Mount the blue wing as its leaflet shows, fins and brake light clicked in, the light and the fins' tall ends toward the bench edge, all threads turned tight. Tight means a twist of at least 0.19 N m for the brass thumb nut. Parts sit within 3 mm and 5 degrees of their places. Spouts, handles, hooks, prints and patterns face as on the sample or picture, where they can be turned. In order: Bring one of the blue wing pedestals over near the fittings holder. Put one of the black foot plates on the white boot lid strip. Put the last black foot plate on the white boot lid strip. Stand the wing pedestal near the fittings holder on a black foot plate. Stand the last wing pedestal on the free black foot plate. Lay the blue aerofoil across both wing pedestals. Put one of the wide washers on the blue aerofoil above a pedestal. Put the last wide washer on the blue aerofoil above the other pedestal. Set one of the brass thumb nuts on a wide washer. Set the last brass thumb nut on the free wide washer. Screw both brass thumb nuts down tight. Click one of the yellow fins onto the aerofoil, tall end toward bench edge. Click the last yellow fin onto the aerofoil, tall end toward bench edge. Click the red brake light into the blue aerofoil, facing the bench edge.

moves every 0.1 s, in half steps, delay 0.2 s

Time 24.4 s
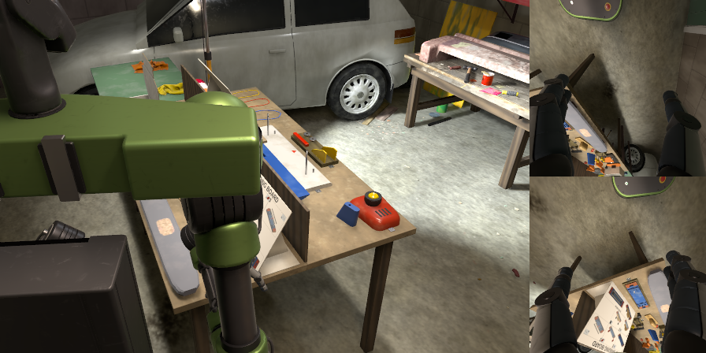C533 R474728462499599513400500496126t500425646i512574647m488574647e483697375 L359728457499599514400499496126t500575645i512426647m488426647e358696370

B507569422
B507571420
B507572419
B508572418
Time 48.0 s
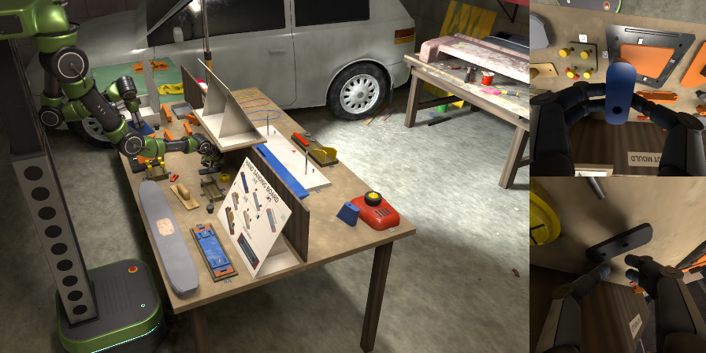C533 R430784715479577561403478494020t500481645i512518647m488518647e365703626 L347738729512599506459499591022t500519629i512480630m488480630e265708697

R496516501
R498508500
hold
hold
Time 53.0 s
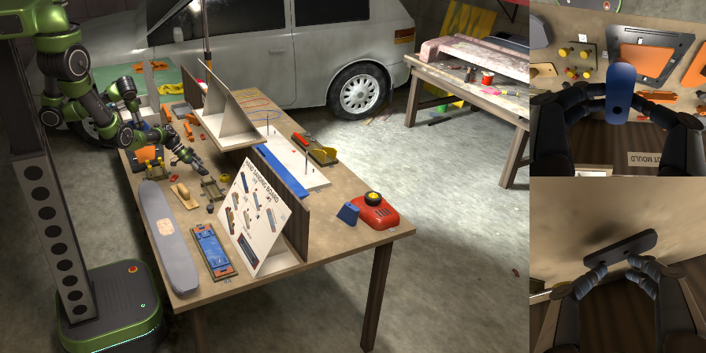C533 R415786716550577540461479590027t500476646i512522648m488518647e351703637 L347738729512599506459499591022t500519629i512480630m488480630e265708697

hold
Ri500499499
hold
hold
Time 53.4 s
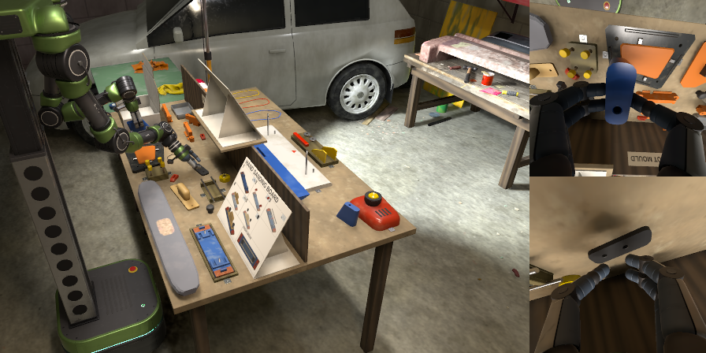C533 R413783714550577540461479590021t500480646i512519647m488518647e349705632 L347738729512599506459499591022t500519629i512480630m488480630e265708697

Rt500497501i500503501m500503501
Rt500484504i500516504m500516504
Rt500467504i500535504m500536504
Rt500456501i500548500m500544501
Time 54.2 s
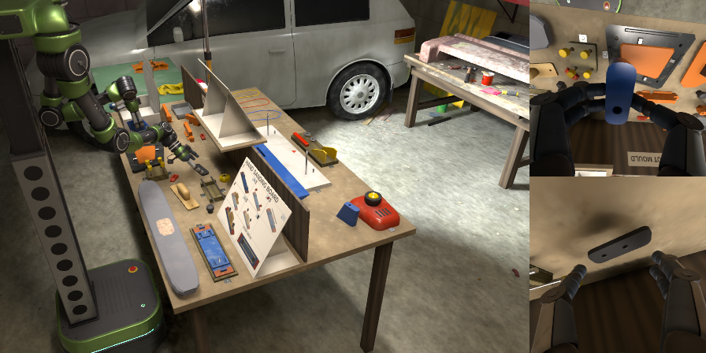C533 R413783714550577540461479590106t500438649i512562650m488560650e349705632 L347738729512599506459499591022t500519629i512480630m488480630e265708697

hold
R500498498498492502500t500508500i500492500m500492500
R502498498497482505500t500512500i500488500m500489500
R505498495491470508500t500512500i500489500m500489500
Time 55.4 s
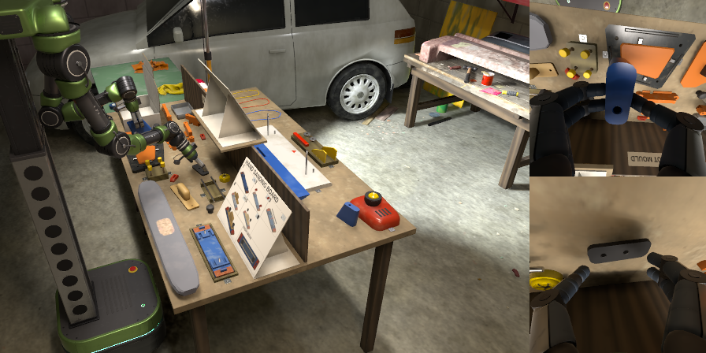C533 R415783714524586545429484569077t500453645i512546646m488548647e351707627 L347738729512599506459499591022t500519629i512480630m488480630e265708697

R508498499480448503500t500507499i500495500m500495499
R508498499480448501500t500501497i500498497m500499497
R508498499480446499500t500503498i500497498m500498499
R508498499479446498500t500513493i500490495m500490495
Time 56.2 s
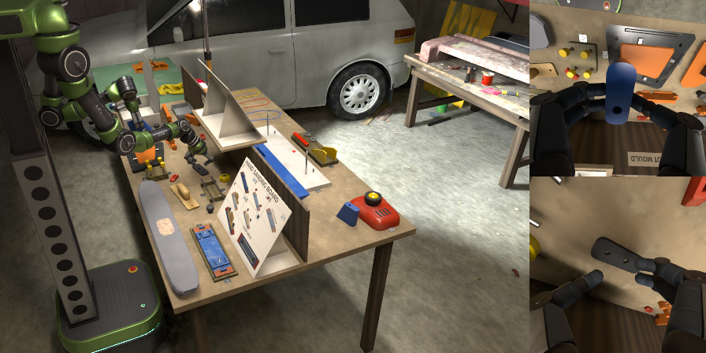C533 R417783714498595531402492519037t500474630i512528633m488529634e356705630 L347738729512599506459499591022t500519629i512480630m488480630e265708697

R506498499482448491500
R504498499482448489500
R504498499484446489500
R504498499485446486500
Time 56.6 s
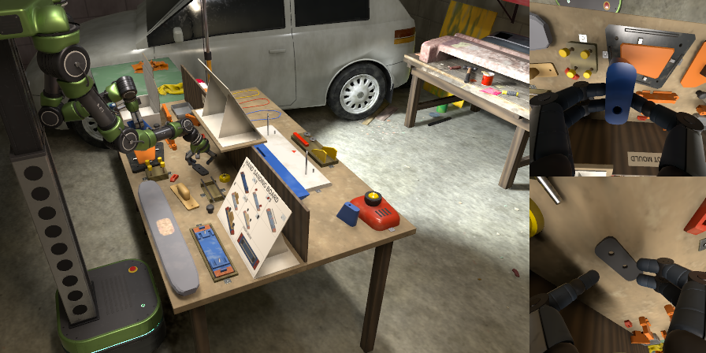C533 R418783713494598519401495491047t500467630i512532631m488532632e358704632 L347738729512599506459499591022t500519629i512480630m488480630e265708697

R504500499485446486500
R504502499487448484500
R504508499489452486500
R502522498492462489500
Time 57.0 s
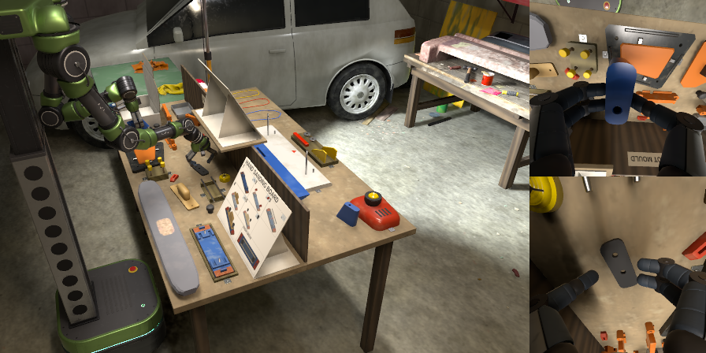C533 R419783713496600508408500462048t500467630i512532631m488532631e358703633 L347738729512599506459499591022t500519629i512480630m488480630e265708697

R500536498495476493500
R500532498
hold
hold
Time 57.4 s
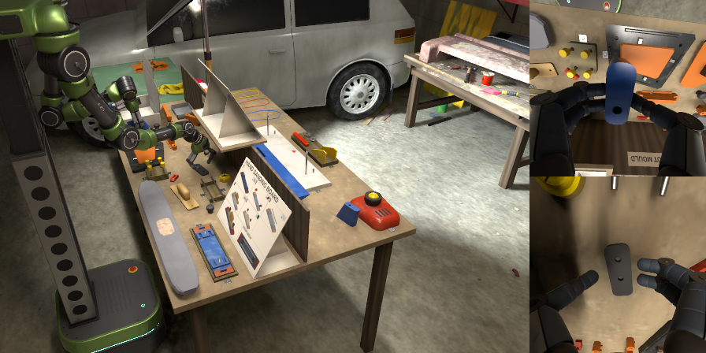C533 R419786713502600503419503442048t500467630i512532631m488532631e359703633 L347738729512599506459499591022t500519629i512480630m488480630e265708697

hold
hold
R497510496
R498520498
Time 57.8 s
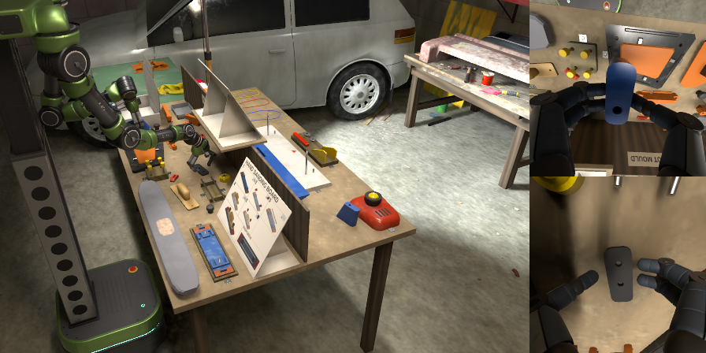C533 R419789713502600502420503440048t500467630i512532631m488532631e359702634 L347738729512599506459499591022t500519629i512480630m488480630e265708697

R498528498
R498528498
R498520498
hold
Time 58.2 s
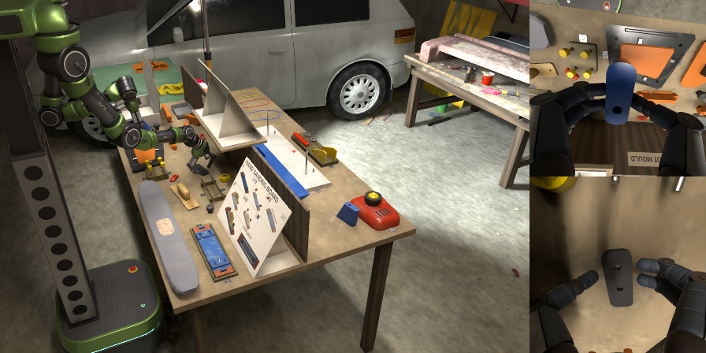C533 R419792713502600502420503440048t500467630i512532631m488532631e360702635 L347738729512599506459499591022t500519629i512480630m488480630e265708697

hold
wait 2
R500500498
R500504498
R500506498
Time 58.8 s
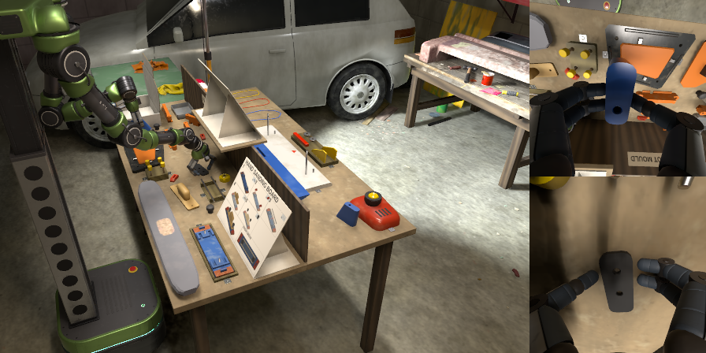C533 R419794713502600502420503440048t500467630i512532631m488532631e361701637 L347738729512599506459499591022t500519629i512480630m488480630e265708697

R500506498
R498506498
hold
Rt500505499i500495500m500495500
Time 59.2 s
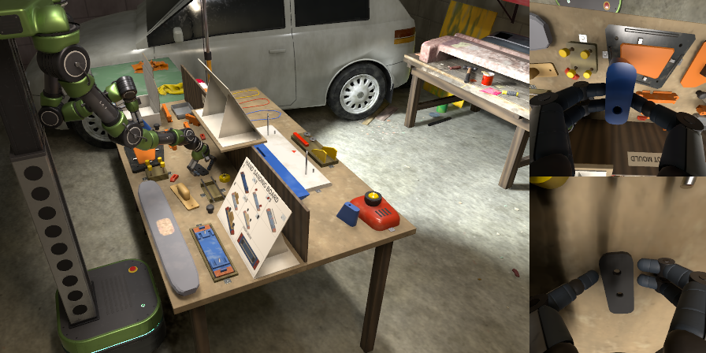C533 R419795713502600502420503440048t500467630i512532631m488532631e361701637 L347738729512599506459499591022t500519629i512480630m488480630e265708697

R500504498
R500502498
Rt500505500i500495500m500495500
R497502496t500505500m500495500
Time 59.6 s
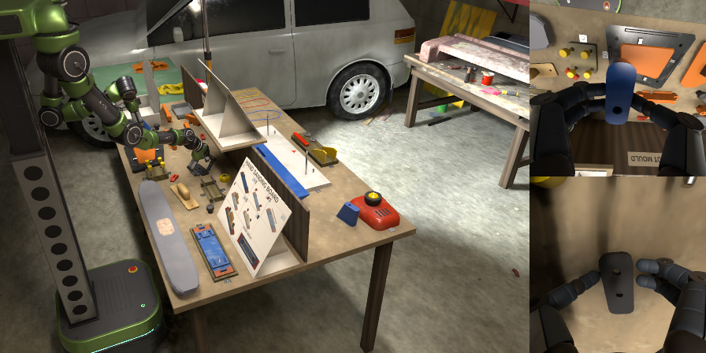C533 R419795713502600502420503440042t500470629i512529630m488529630e361700638 L347738729512599506459499591022t500519629i512480630m488480630e265708697

R497504496t500501500i500500501m500500501
R497504496t500505498i500497499m500497499
Rt500510495i500494498m500494498
Rt500513493i500491497m500491497
Rt500512494
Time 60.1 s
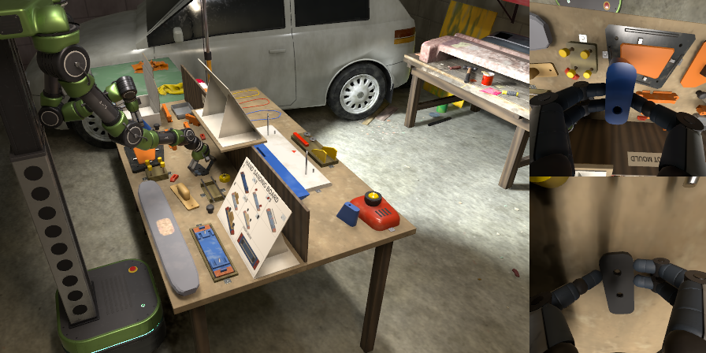C533 R419795713502600502420503440037t500472629i512527630m488527630e361700637 L347738729512599506459499591022t500519629i512480630m488480630e265708697

Rt500512495i500490497m500490497
hold
Rt500511496
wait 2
R500488498 Lt500491495i500507497
R497476496
R498462498
R497456496t500511495m500492497
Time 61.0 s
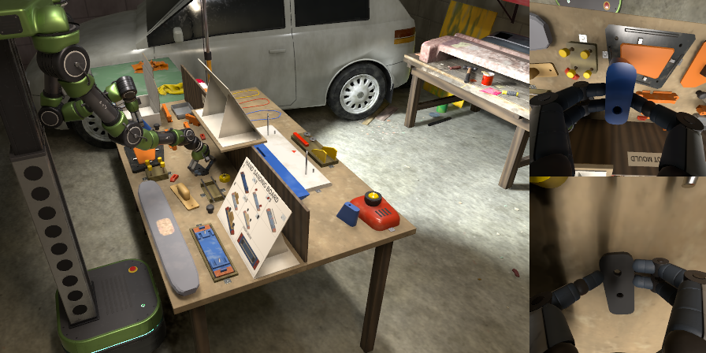C533 R419795713503600502420503440031t500476627i512525629m488525630e361700637 L347738729512599506459499591022t500519629i512480630m488480630e265708697

R498464498
hold
R498490498
hold
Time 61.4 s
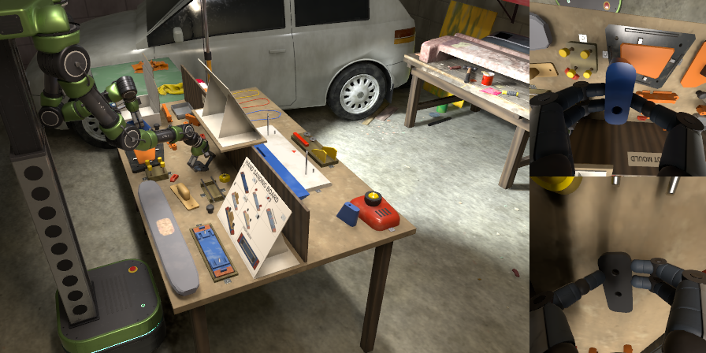C533 R419789713502600502420503440030t500476628i512524629m488524629e359702634 L347738729512599506459499591022t500519629i512480630m488480630e265708697

hold
R500498498
R498494490500504500500
R494486475502512500500
R488474453502524502500
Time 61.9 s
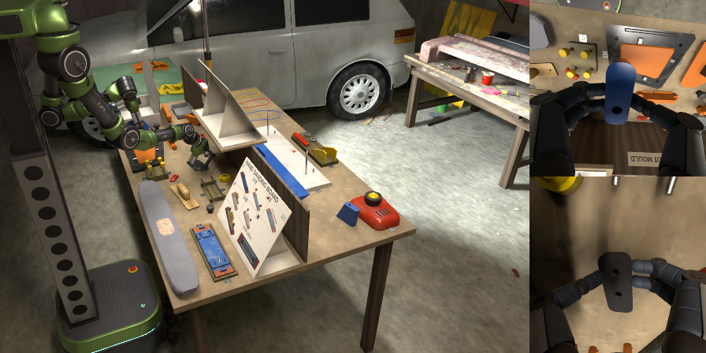C533 R419788713502600502420503440030t500476628i512524629m488524629e359703634 L347738729512599506459499591022t500519629i512480630m488480630e265708697

R481462434504536501500
R476454419505546503500
R474450409505552503500
R473446405505554503500
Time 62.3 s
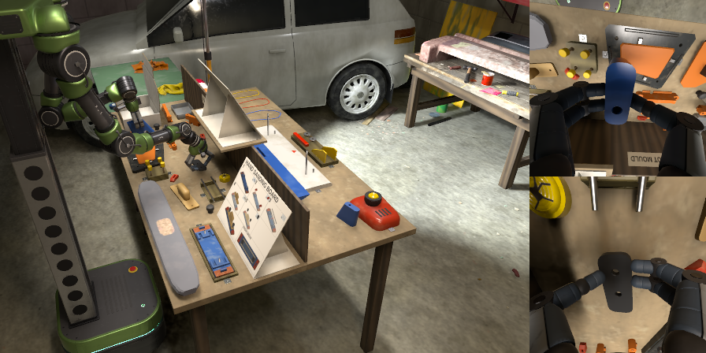C533 R417784706502600503412503452030t500476628i512524629m488524629e355706628 L347738729512599506459499591022t500519629i512480630m488480630e265708697

R473446403502554502500
R473446403502554502500
R473446403504554501500t500512494i500492498m500492498
R471446404504554501500
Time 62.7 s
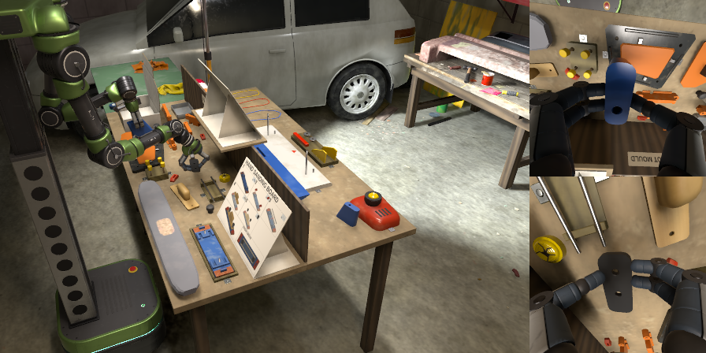C533 R413776691502600505402503479030t500476628i512524629m488524629e347710615 L347738729512599506459499591022t500519629i512480630m488480630e265708697

R471446404504554501500
R471446404504554501500
R471448404504554501500
R473448403504556499500
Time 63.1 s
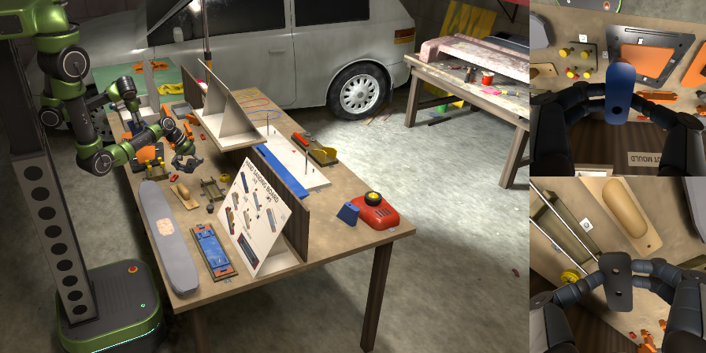C533 R409768676503600508400502509030t500476628i512524630m488524630e340712605 L347738729512599506459499591022t500519629i512480630m488480630e265708697

R473448405504556499500
R471446405504554499500
R471446405504554499500
R471446404504554497500
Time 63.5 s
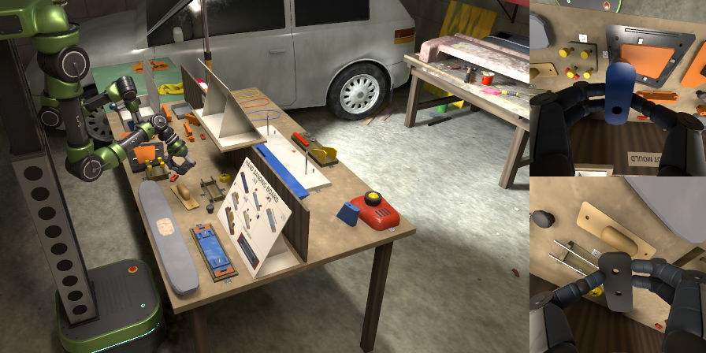C533 R405759661506599509408502539030t500476628i512524630m488524630e333712596 L347738729512599506459499591022t500519629i512480630m488480630e265708697

R471446404504554497500
R471448405504554497500
R471448405504554497500
R472448407502554498500
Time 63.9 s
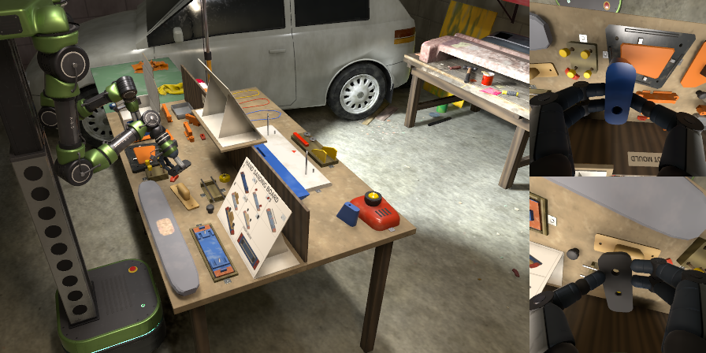C533 R401752648509599510421501562030t500476628i512524630m488524630e326710588 L347738729512599506459499591022t500519629i512480630m488480630e265708697

R472448409502552498500
R476454419502546498500
R478464433502538498500
R486474454500526498500
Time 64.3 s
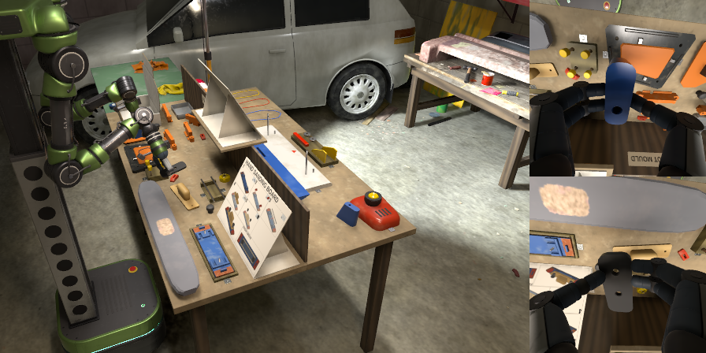C533 R396742631514599508446501584030t500476628i512524630m488524630e320709583 L347738729512599506459499591022t500519629i512480630m488480630e265708697

hold
hold
R497498496500502500500
hold
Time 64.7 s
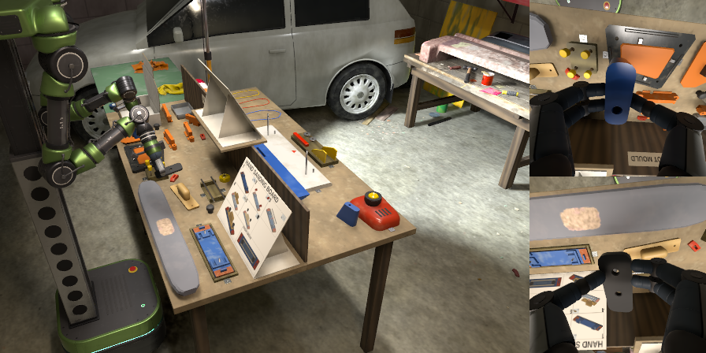C533 R394738624516598506459501591030t500476628i512524630m488524630e315707582 L347738729512599507459499591022t500519629i512480630m488480630e265708697

hold
R498498500 L498496498
R498488500e500490500 L498488498e500490500
R500472500e500474500 L498472498e500474500
R500454500e500458502 L498452500e500458500
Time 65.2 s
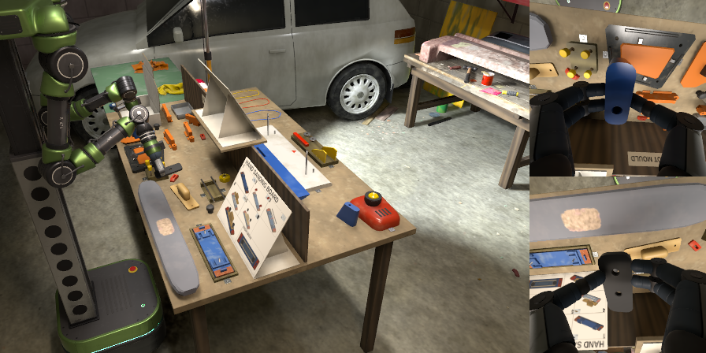C533 R394738624516599506459501591030t500476628i512524630m488524630e315707582 L347738729512599506459499591022t500519629i512480630m488480630e265708697

R500438498e502448502 L498438500e504448499
R498432498e502446502 L498430500e504446501
R498436498e502444502 L500436498e502446502
R498442500e500444500 L500442498e502444500
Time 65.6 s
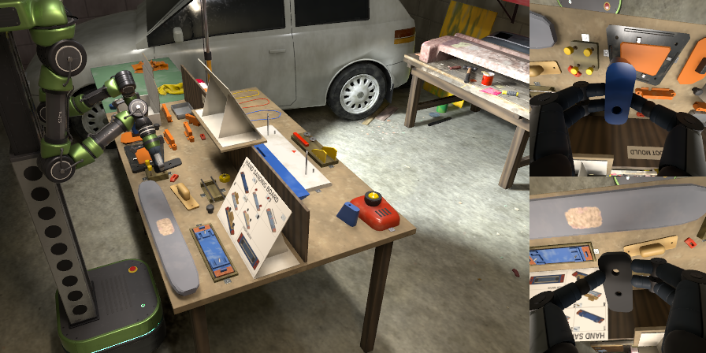C533 R394731624516598506459501591030t500476628i512524630m488524630e316702582 L347731729512599507459499591022t500519629i512480630m488480630e266703697

R498452500e498442498 L498452498e496442501
R500468500e497454496 L498468500e496454499
hold
hold
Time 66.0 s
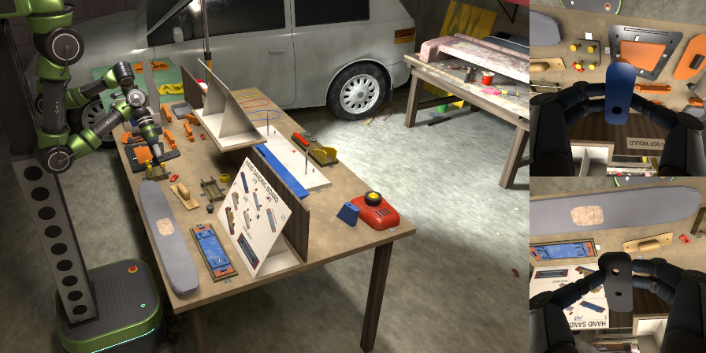C533 R394722624516599506459501591030t500476628i512524630m488524630e316693582 L347722729512599507459499591022t500519629i512480630m488480630e266694698

R498498498
hold
hold
R500514500497500505500 L500514498498500502500
R500530500496500511500 L500530498497500507500
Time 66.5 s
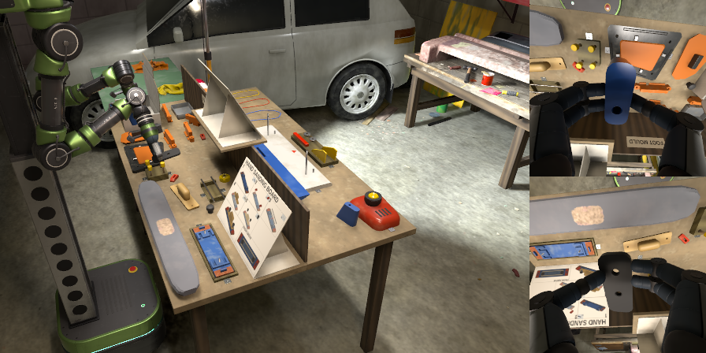C533 R394721624516599506459501591030t500476628i512524630m488524630e315690582 L347721729512599506459499591022t500519629i512480630m488480630e265690697

R500542502495500515500 L500542500495500509500
R500542502495500515500 L500542500494500511500
R500530500496500511500 L500530500
hold
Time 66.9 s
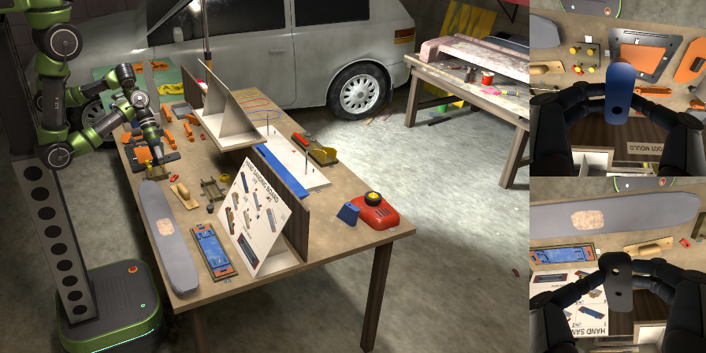C533 R394726624510599504459501591030t500476628i512524630m488524630e316690583 L347726729509599505459499591022t500519629i512480630m488480630e266691697

Rt500513493i500493498
hold
hold
hold
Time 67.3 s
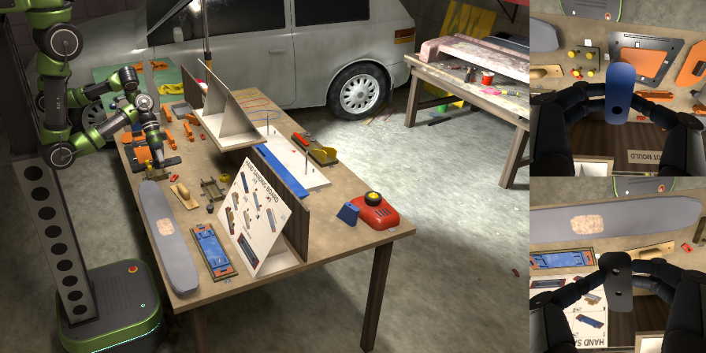C533 R394729624507600503459500591030t500476628i512524630m488524630e318691585 L347729729506600503459500591022t500519629i512480630m488480630e267691697

hold
B499497500
B497492500
B494486500
B492480500
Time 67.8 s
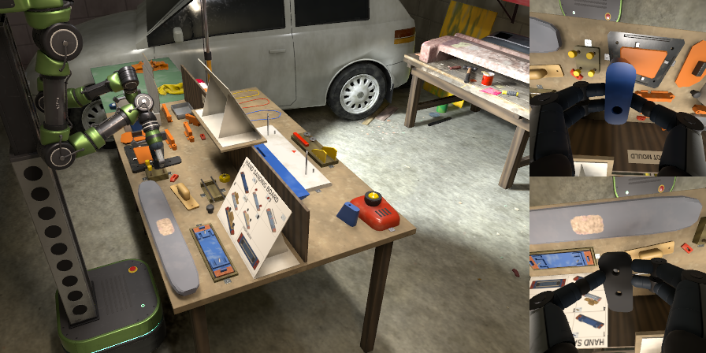C533 R394729624507600503459500591030t500476628i512524630m488524630e318691584 L347729729506600503459500591022t500519629i512480630m488480630e267691697

B490474500
B488468500
R499500496 B486463500
B484459500
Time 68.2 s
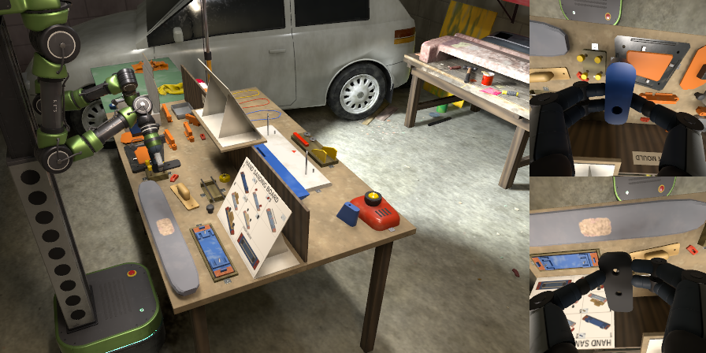C533 R394729615507600502459501591030t500476628i512524630m488524630e318691576 L347729720506600503459500591022t500519629i512480630m488480630e268691688

B483454500
B481450500
B480446500
Lt500492497m500508496 B478442500
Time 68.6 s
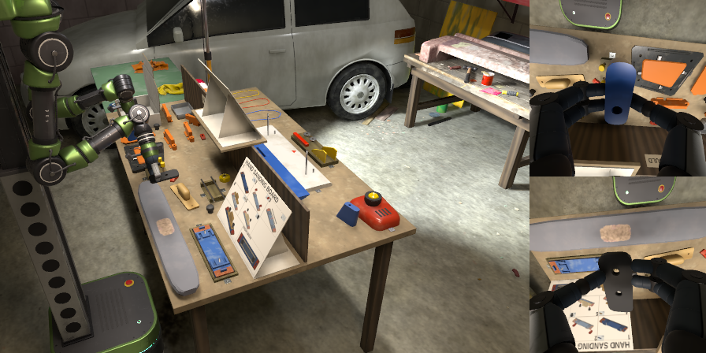C533 R395729597507600502459501591030t500476628i512524630m488524630e319691557 L348729702506600503459500591022t500519629i512480630m488480630e269691670

B477439500
B475436500
B475434500
B474432500
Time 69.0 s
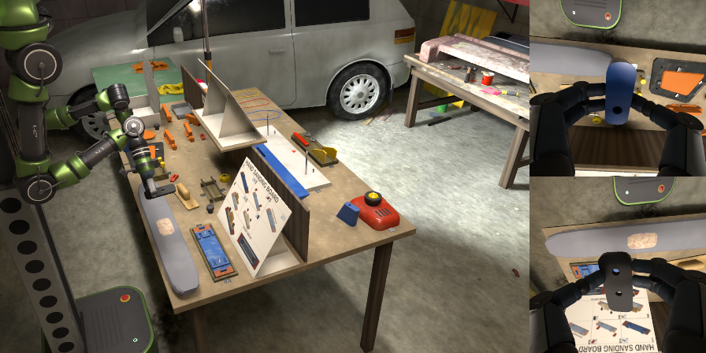C533 R397729571507600502459500591030t500476628i512524630m488524630e321691531 L350729676506600503459500591022t500520630i512480630m488480630e270691644

B474431500
B473430500
B473430500
B473431500
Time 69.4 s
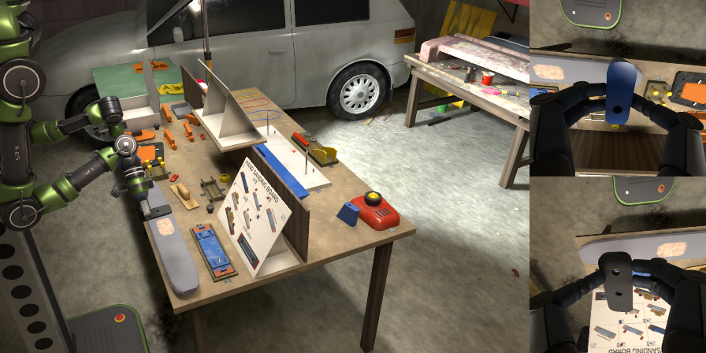C533 R398729540507600503459500591030t500476628i512524630m488524630e322691500 L351729645506600503459500591022t500520630i512480630m488481630e272691613

B474431500
B474432500
B475434500
B476436500
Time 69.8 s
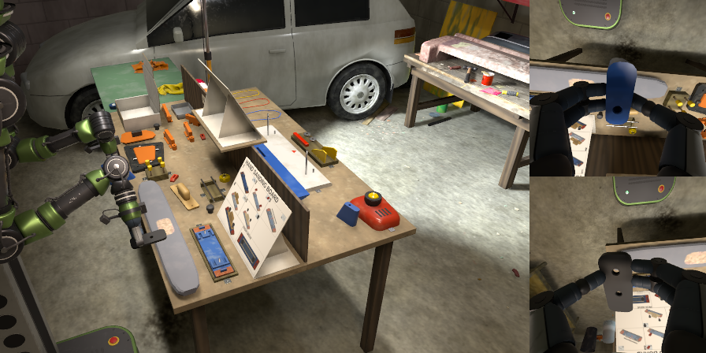C533 R400729508507600503459500591030t500476628i512524630m488524630e324691469 L353729612506600503459500591022t500520630i512480630m488481630e273691581

B477439500
B478442500
B479446500
B480449500
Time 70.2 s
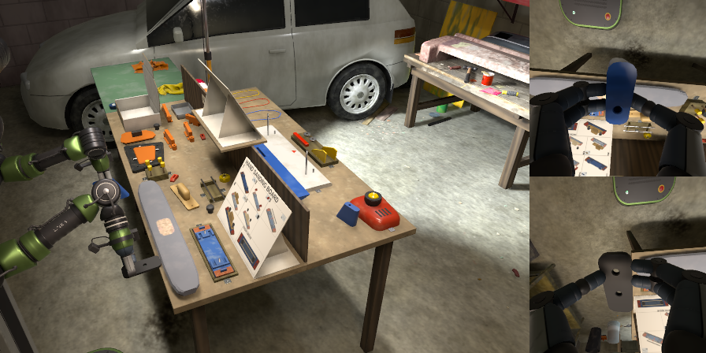C533 R401729478507600503459500591030t500476628i512524630m488524630e325691439 L355729583506600503459500591022t500520630i512480630m488481630e275691552

Lt500491495 B482454500
B484459500
B486464500
B488468500
